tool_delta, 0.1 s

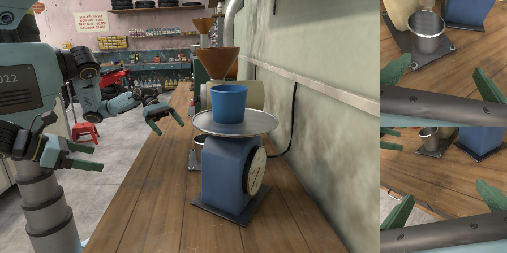R -275 283 551, 74 50 46, 53 0 -85, 110. L -91 318 856, 59 57 -57, -70 1 -72, 110. Camera 442, -2 35 94, 100 4 0

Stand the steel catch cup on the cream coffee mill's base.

done
